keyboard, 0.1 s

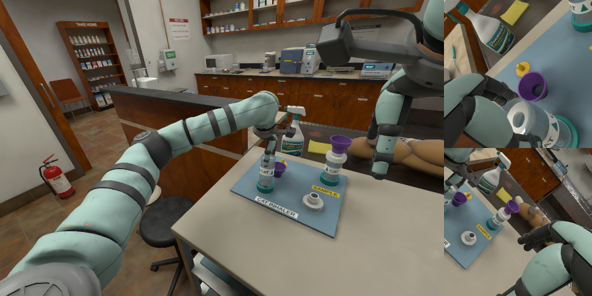R 190 132 196, 0 100 0, 57 0 82, 81, tips 13 -10 103, 18 89 104, 3 90 105. L 127 344 483, -11 97 -20, -44 -23 -87, 38, tips 12 -14 104, 17 -64 105, 3 -64 105. Base. Camera 451, -4 51 86, 100 7 0

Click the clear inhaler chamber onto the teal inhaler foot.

L> a2 f2 s5 i4 l2 x15
